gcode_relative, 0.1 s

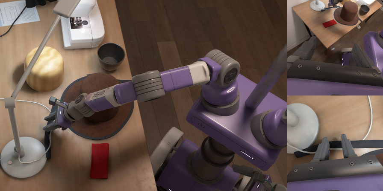R 466 -632 781, 35 -53 -77, -83 -55 0, 34. L 434 51 1160, -5 -80 -60, -100 6 1, 94. Camera 1076 -68 2318, -53 -18 -83, -54 82 16

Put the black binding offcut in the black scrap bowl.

T1 G91 G1 X0.5 Y-0.9 Z-6.7
